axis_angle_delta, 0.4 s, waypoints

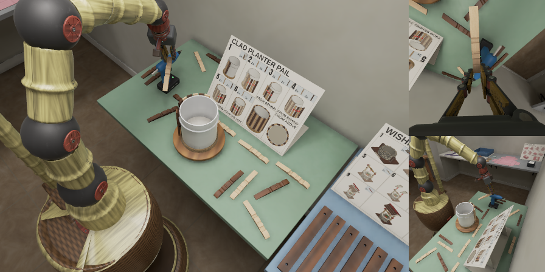R 582 255 212, 29 21 -93, -59 81 0, 19. Base. Camera 23 -472 1001, 40 38 -83, 69 -72 0

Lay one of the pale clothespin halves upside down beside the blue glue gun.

position: -9.2 5.2 0.4; rotation: 0.49 -0.41 0.77 28.5; gripper: 1.7
